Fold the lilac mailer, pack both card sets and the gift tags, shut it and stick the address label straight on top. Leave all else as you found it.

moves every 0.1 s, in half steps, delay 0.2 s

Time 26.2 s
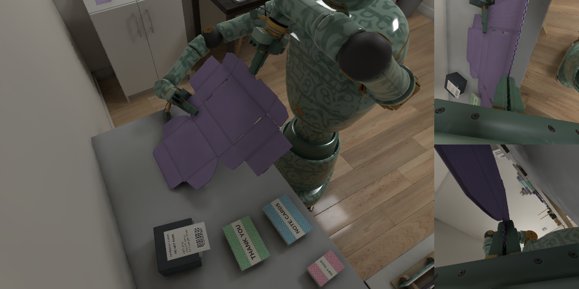C555 R475675406564487424545586524002e490658495 L522639415460589479579545541002e568583357

hold
R495496496497500510500 L499508502
R490496494489500522500 L497516500
R485494490484502531500 L498524499
R483494489482502537500 L497528497
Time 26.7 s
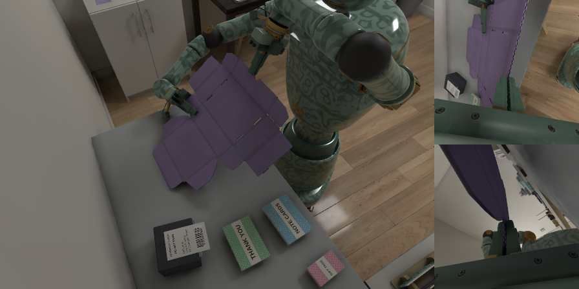C555 R474675406564489424541588522002e490658494 L522640415460589479579545541002e568583357

R481490489478500544500 L496532499500500500500
R481490489474500549500 L494534498
R481492489472502555500 L491540495
R482496490469500558500 L491546495
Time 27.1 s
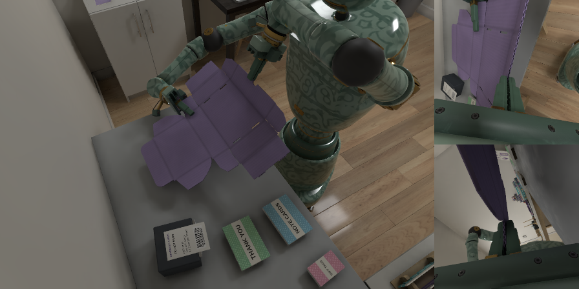C555 R470674404566495425516598509002e490656487 L522646414460589479579545541002e566586357

R483496489469500561500 L487550494
R485500490469500561500 L485554493
R488504492468500562500 L484558491
R490510494467500564500 L482562493
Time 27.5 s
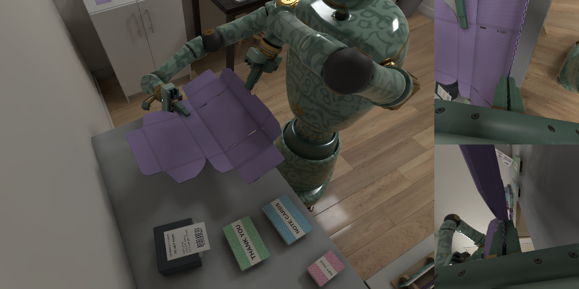C555 R466673402566506425477597488002e490653482 L520655413460589479579545541002e563591356

R492512494467500564500 L481562492
R494516495468500562500e494496529 L481560492e476542498
R497520497467500561500e494500535 L479560490500500500500
R498524499469500558500 L479558490
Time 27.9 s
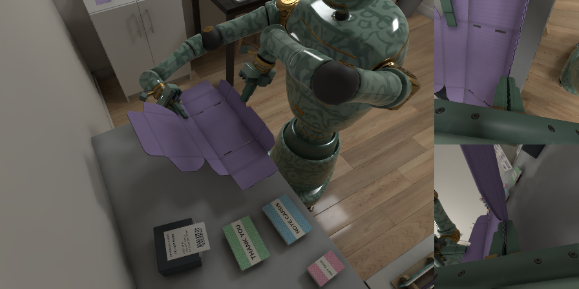C555 R464675401561515422444577471002e489652484 L517666412460589479579545541002e559598355

R500528500472500555500 L481556492
R500528500474500552500 L484552491
R503530500475500547500 L484548491
R503532500479500543500 L484544491
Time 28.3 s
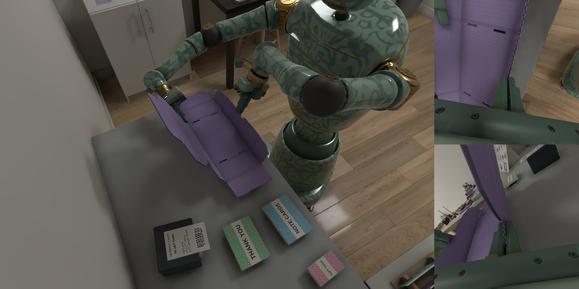C555 R463681400552522418417536457002e489654490 L512680410460590480579544542002e555606354

R502530501482500537500 L487538494
R502524501487500528500 L490530497
R503514500493500518500 L494516498
hold
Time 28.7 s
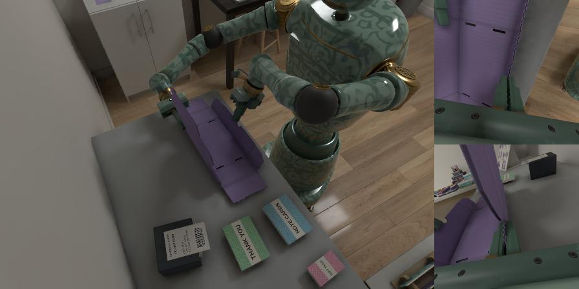C555 R463687400546524414411505454002e490658495 L510688408460589480579545542002e553612354

hold
hold
L482506490503502500515
R503504500 L469502484508504499538
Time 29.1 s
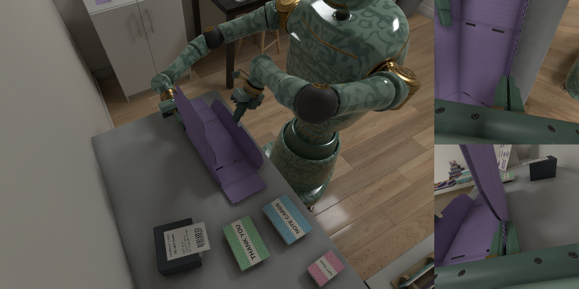C555 R463688400545524414411500454002e490659495 L510689408460589480579545541002e552613354

R502504501 L460492479513506498500
R503504503 L458482478515506497515
R504502501 L457482476517506499500
L455488475518506497503
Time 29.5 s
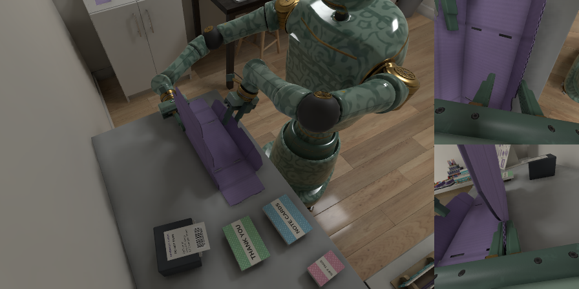C555 R463689400544525414411500454002e490660496 L504688405461591486581541542054e554615350

L453496475518506500500
R506500502 L451500474516504506494
L458508478511504509500
R506500502500496500500 L467514483505504512500
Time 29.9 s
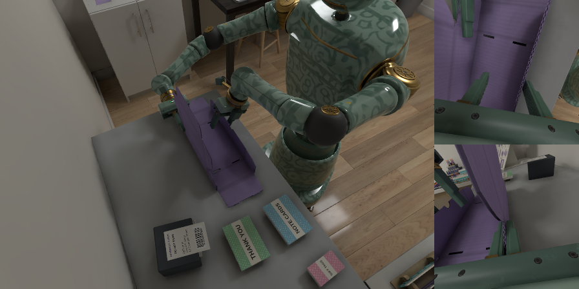C555 R463690400543525413411500455002e490660496 L495687401462593500584534543061e557619343

L479510490502502510500
L494502495502502507495
L514492499503502505500
L534488500505502504489
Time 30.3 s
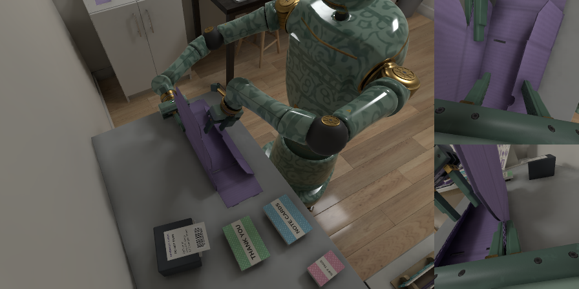C555 R463690400544524413411500455003e490660496 L489689398458590505583536543052e559624340

L557484498507502504500
L574482497507504504483
L587490493507504504500
L593500493506502500484
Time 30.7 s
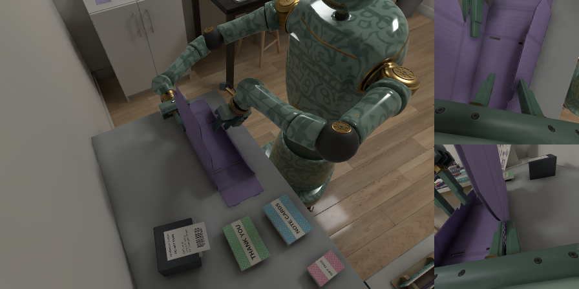C555 R463690400544524414411500454003e490660496 L497686398455589510582537543028e563624335

L601506492505502497500
R500500503 L601512483505502497500
L576520454
L548532425501500498495
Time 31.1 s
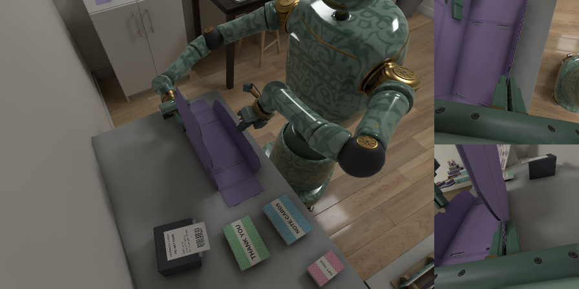C555 R463690400545524414411500454003e490660496 L516686396455588514583536543006e574624325

L532540409
L528540411
L527530426
L523520446500500497509
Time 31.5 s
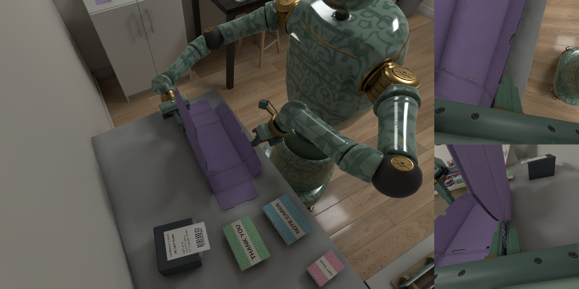C555 R463690400544524413411500455003e490660496 L526693381455588516583535543000e591629315

L511508462500500497500e532494493
L499504470501498493525
L488498477501498490500
L485498484502498486524
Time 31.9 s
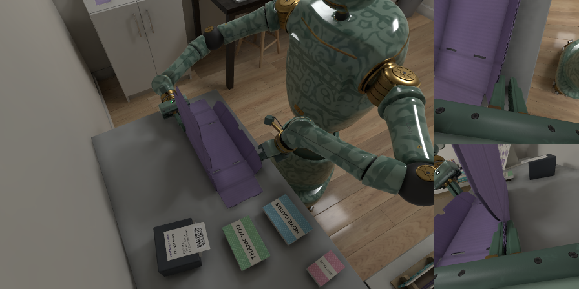C555 R463690400544524413411500455003e490660496 L529696370456589516584533543021e604631311

L487500494504498483500
L487498502507500482518
L482496511509500484500
L477490517509500484507
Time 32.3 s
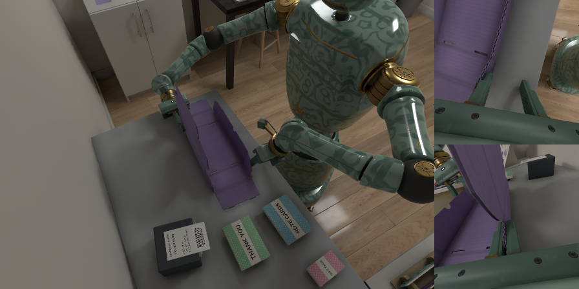C555 R463690400543524413411500455003e490660496 L527696367466592517586523545062e602628312

L471488528509500484500
L466488534507500485493
L464488543507500485500
L467492548508500488482
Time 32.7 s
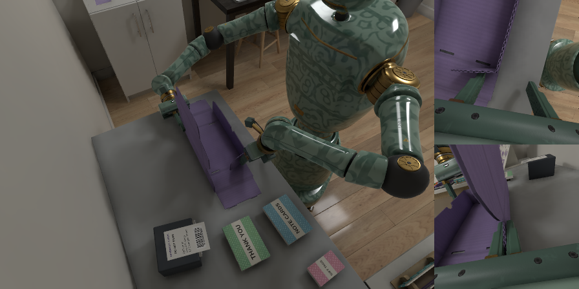C555 R463690400544524413411500455003e490660496 L522695371477595523588510546072e593627315

L473498548505500491500
L479506537500500494485
L484512525494500495500
L487516515493500496500
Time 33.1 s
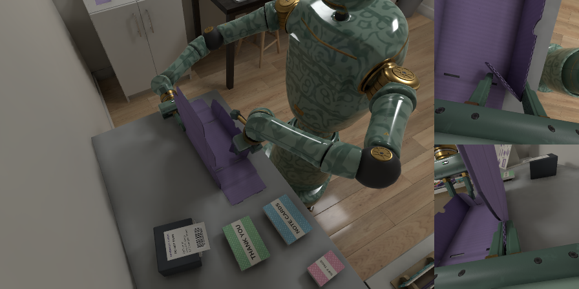C555 R463690400545524414411500454002e490660495 L515694380486595527589500546036e581627320

hold
L499504502498500499500
hold
L502500501500500500490
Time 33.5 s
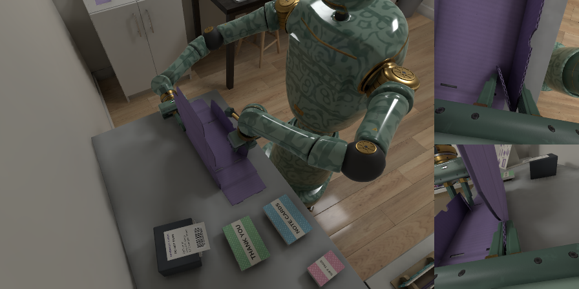C555 R463690400545524414411500454002e490660495 L513696383488597523589500546033e575627324

L502500501500500500490
L500500500500500500490
L500498500
hold
L502498501500500500490
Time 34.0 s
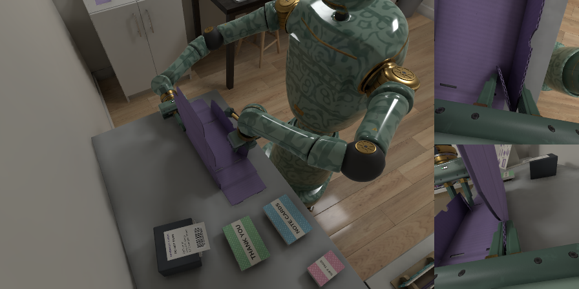C555 R463690400545524414411500454002e490660495 L513696383488597523589500546029e575627324

L502498501500500500490
L500498500500500500493
L500498500500500500493
hold
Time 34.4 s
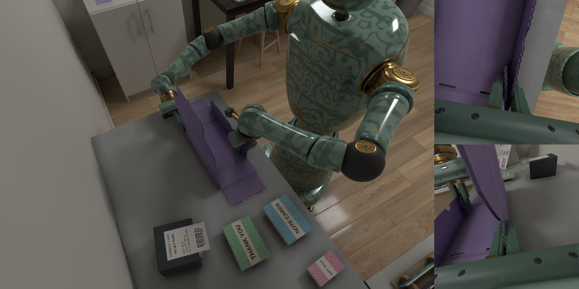C555 R463690400545524414411500454002e490660495 L513696383488597523589500546013e575627324

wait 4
R503502500 L496500499502500501519
R503504500 L491496495502500501520
R503504500 L494480492
L501460490500500500503
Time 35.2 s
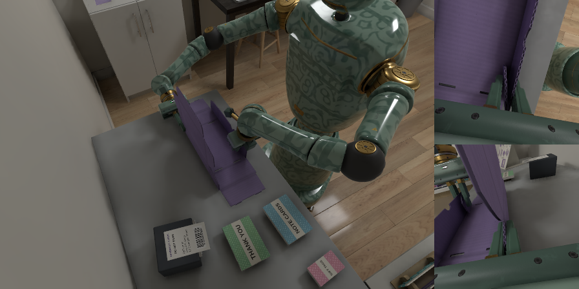C555 R463690400545524414411500454002e490660495 L512696383488597523589500546029e575627324

L506440484
L508428478
L506434474504494498500
L503452471508488497496
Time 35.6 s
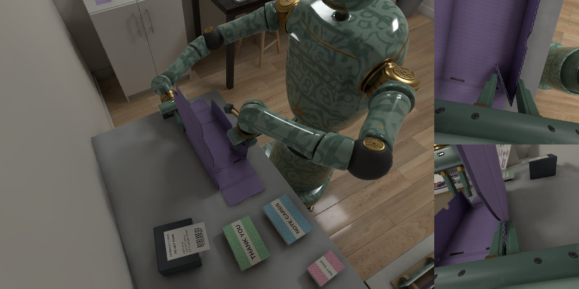C555 R463690400545524414411500454002e490660495 L512687380488597523589500546032e576624324

L498474462514480496500
L496486455519474493495
L495490444525464492500
L493490434529458491494
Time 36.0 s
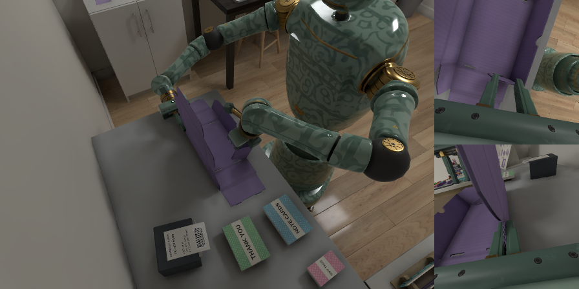C555 R463690400545524414411500454002e490660495 L513679374488595527585496553028e582620321

L493490428532454490500
L490492428533454489495e538520483
L485494432532454490500
L479494438532454490497
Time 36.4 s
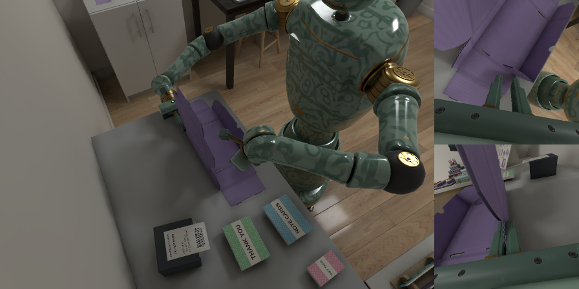C555 R463690400545524414411500454002e490660495 L511677359483588544562475574012e590625316

L470500443532452490500
L461506451532452490500
L451510459532454490500
L445514463531456492492
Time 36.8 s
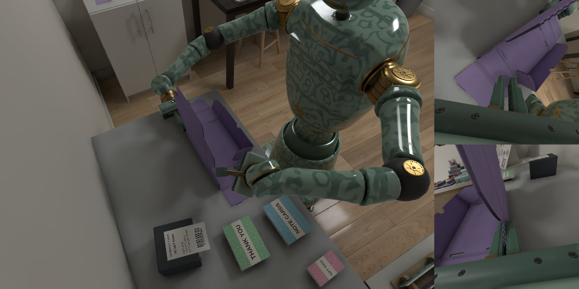C555 R463690400545524414411500454002e490660495 L506676346472578556533453582008e595630314

L442514469529456491500
L445516475528460492500
L455516485521468494500
L463520494514476496500
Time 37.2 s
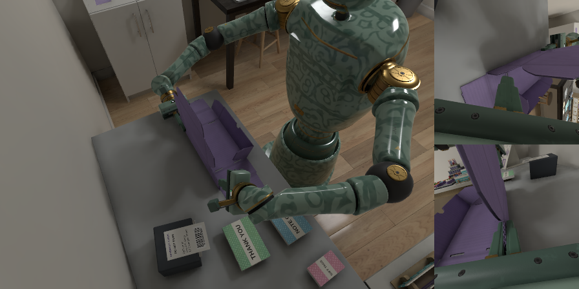C555 R463690400545524414411500454002e490660495 L495679339459568561503434575000e590636315

L467528514510482498500
L468540531507490498500
L471546541503496500500
L478544544500498500500
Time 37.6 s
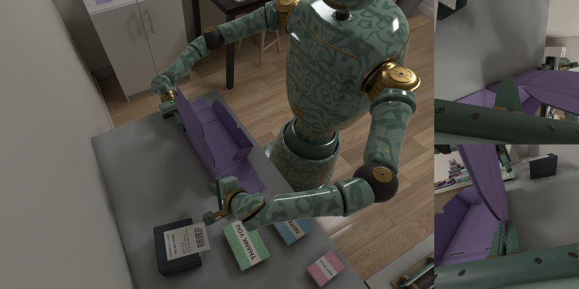C555 R463690400545524414411500454002e490660495 L487685340451562561489426567000e586641318

L513528534
L547510522499500502500
L560500519496498505500
L553500530491498508500
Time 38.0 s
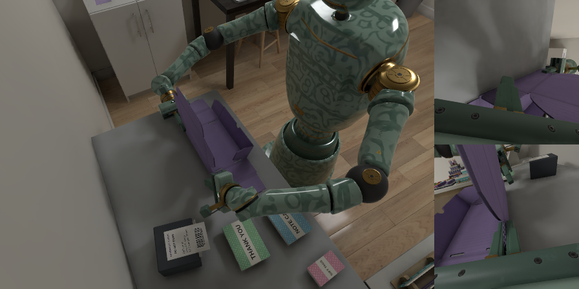C555 R463690400545524414411500454002e490660495 L486692348451562561488426566000e584645319

L542500543484498510500e549480479
L532502551477496512500e534470484
L516502555473492514500
L502500557470490514500
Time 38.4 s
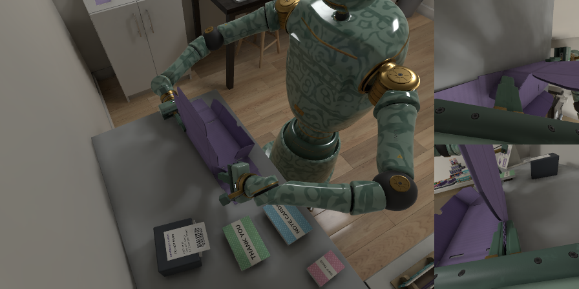C555 R464690400546524415412500453002e490660495 L496692354445564554491432572000e596643314

L487498555468488512500
L475498547467488511500
L461500540467484508500
L448500530468482507500
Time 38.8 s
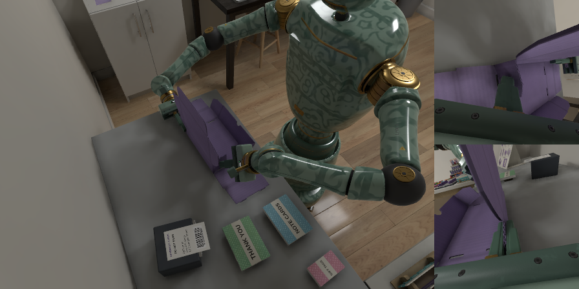C555 R464690400546524415412500453002e490660495 L496692365435568535492448585000e595635314

L445496516475482505500
L451498505482486503500
L469498500489492501500
L490498499
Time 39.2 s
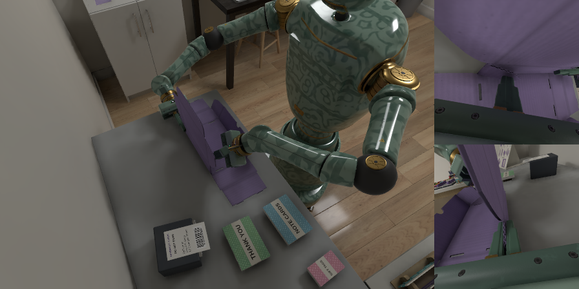C555 R463690400545524414411500454002e490660495 L486692370430570514484466593000e582633319

L516494500
L537486503
L553476503503500500500
L558472500505500497500
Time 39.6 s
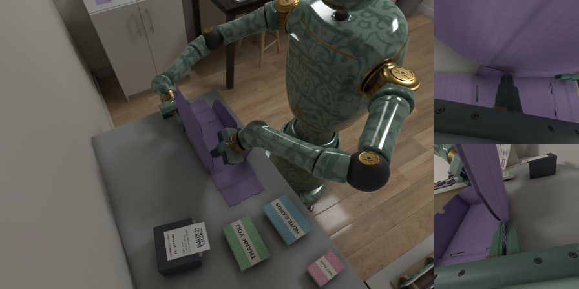C555 R463690400545524414411500454003e490660495 L486691371429570510482469593000e579633321

L549466492512504492500
L538464483520506486500e547468482
L530460471527508484500
L531458461531508482500
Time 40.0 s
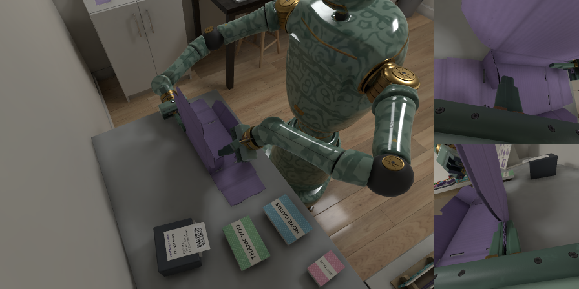C555 R463690400545524414411500454002e490660495 L496685370432572515482464592000e588630317

L530468447530508483500
L533480434526508485500
R502502501497500500500 L539492417524508487500
R500498503494500498500 L542498407523508485500
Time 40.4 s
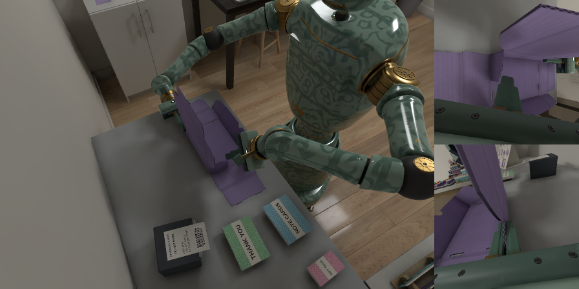C555 R463690400545524414411500454002e490660495 L502678360443575533481449584000e599626313

R499494504491500495500 L542502404522506487500
R498490506490500494500 L540506410520506488500
R498486506488500495500 L534516424515506492500
R498488506488500495500 L529528432508504494500
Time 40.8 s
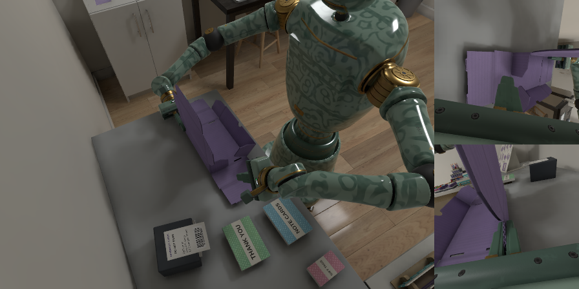C555 R463690401545520413411501454002e491661495 L511678341452574547479438576000e609630310

R499490504488500495500 L523540446503502497500
R500492503 L517544459
R502496501496500499500 L507542480
L501538496
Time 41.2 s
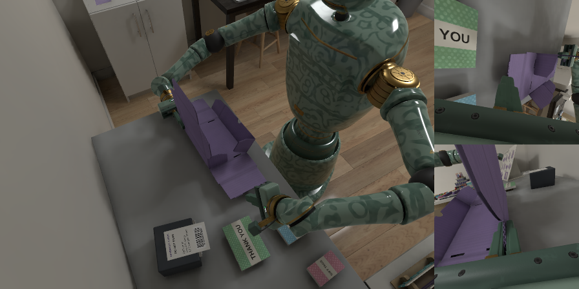C555 R463688402546513412411500454002e491663495 L516683329456573553479434572000e612634310

R500500500497500500500 L497524503e496502502
hold
R502498501
hold
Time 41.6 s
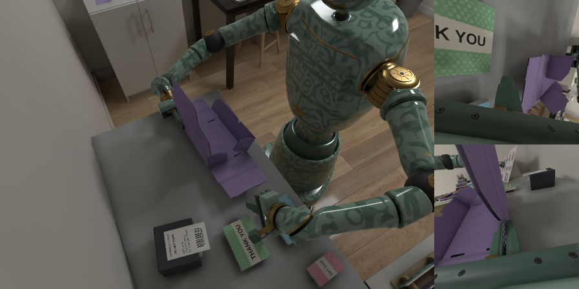C555 R462687402546511412411500454002e491663495 L516691327456573553479434572000e612637310

L500502503
L495512512
L489522525
L482516537
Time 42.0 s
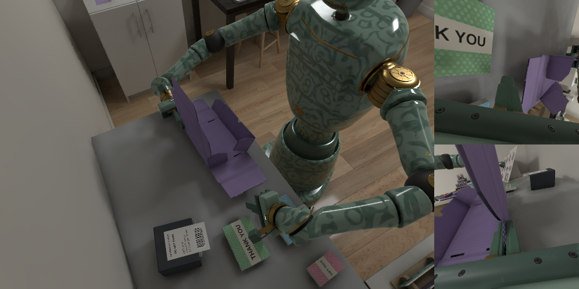C555 R463687402546511412411500454002e492663494 L516692327456573553479435573000e611636310

L478504544
L478490544500498500500
L481480541501494498500
R503502500503500503500 L485464540504490495500
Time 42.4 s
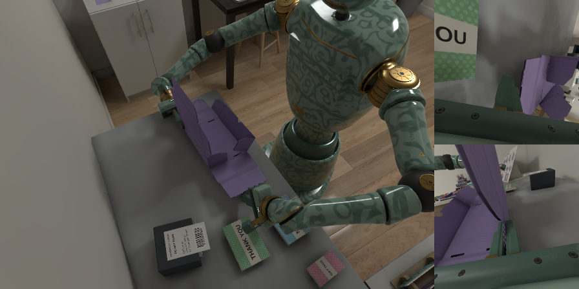C555 R463687402546511412411500454002e492663494 L512694335456573553479435573000e608637311

R505504494506500505500 L486452541505486494510
R509506489508498506500 L490454539503480490500
R509510489509498505500 L494464535500474487520
R508512491509500505500 L498474530498468487500
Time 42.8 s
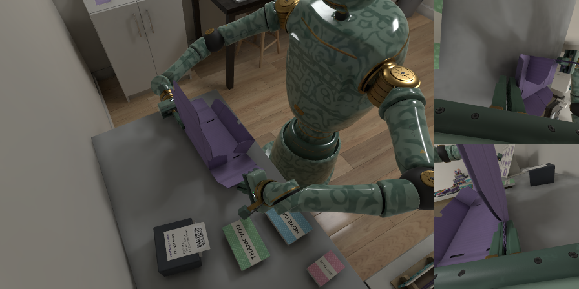C555 R462688402545517412411500454002e491662495 L509687342454573550470434569010e607635311

R505508494507500504500 L504482527496466486516e502464501
R501504498506502505500 L509486526497466485500e497462503
L512486526497464485519
L515490531503464484500
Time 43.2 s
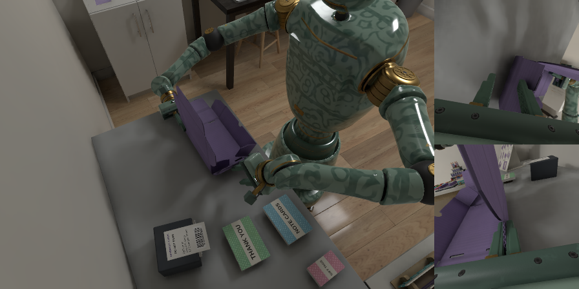C555 R464690400546522414412501453002e491661495 L509682348452579538449439561040e607628311

L521498537510462485519
L525504542517462486500
L528506545522464487519
L528508547523464488500
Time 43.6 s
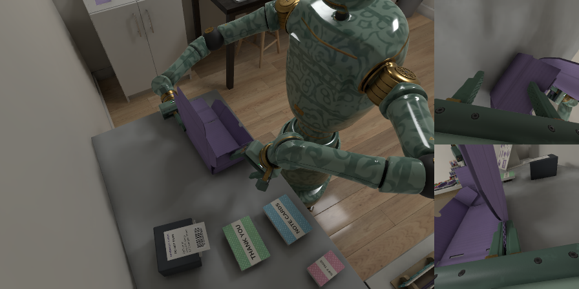C555 R464690400545523414411500454002e490661495 L512681353451583528431444546078e606623312

L525506550519464490506
L521508547511464493500
L514508539500462500503
L511508530495462503500
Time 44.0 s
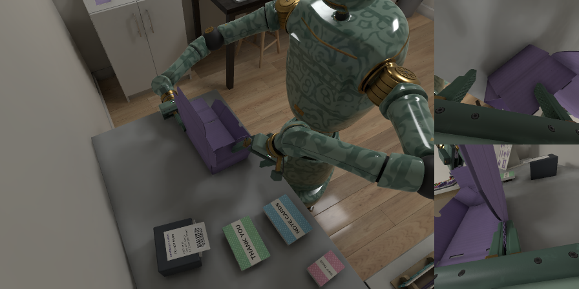C555 R464690400545524414411500454002e490661495 L518682364450583526417445514103e607623312

L508508528492462506503
L504508527490464505500e443488517
L501506527490464505500
L496504526490466502500
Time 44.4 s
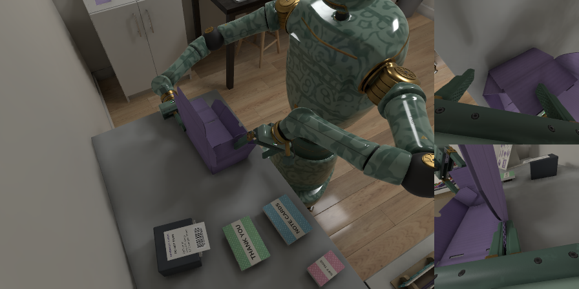C555 R464690400545524414412500453002e490660495 L520684370442581508418443494110e602623313

L493502523492466501500
L490502521493470499500
L487502518494474500489
L476504513494486498500
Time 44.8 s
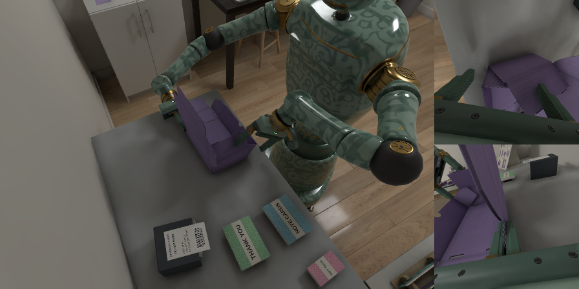C555 R464690400545524414411500454002e491660495 L519684375441580489424440477109e587620318

L464504509495498490475
L454506505499510483500e476492519
L451508503503516479500e483496514
L457508501506514474500
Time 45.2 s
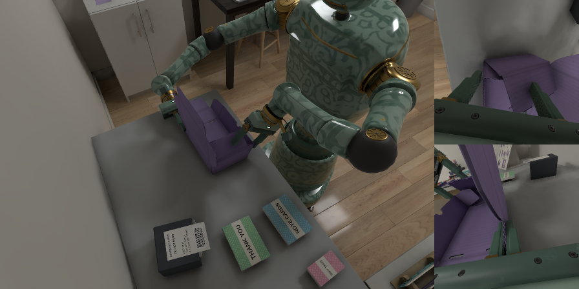C555 R463690401545524414411500454002e490660495 L514685378445581482424442473085e576618325

L470510501509508471506
L477512499509502471500
L481514497509500471513
L485518495511498472500
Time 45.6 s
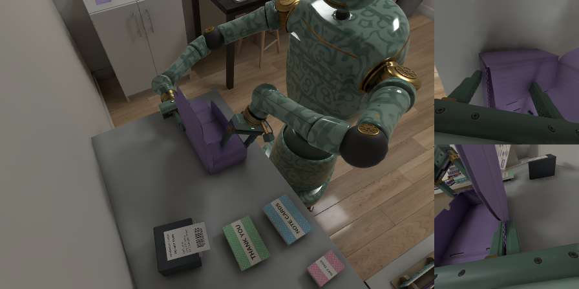C555 R463690401544524413411500455002e491660495 L506687378460591489412458477091e573618328

L489524491511498472506
L496530486509500474500
L503532481505504475503
L509532477503508481500
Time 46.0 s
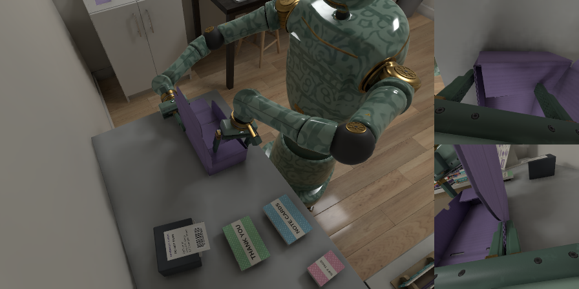C555 R463690401544524413411500455003e491660496 L504690377479598495406478474104e568620331

L511526475500514487500
L512516473497522495500
L511508475490532502500
L508506472486542507500
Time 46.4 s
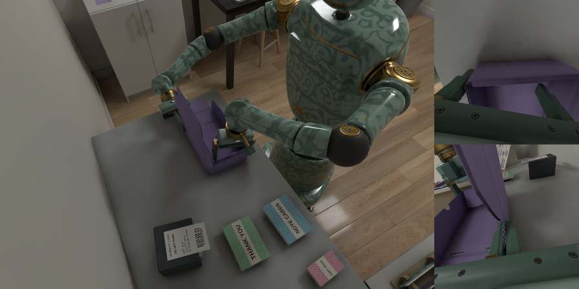C555 R463690400544524414411500455002e491660495 L505696373490599497402490482107e567623331

L503504469482548509494
L497504466479552509500
L491502471478554510491
L484498473477554509500
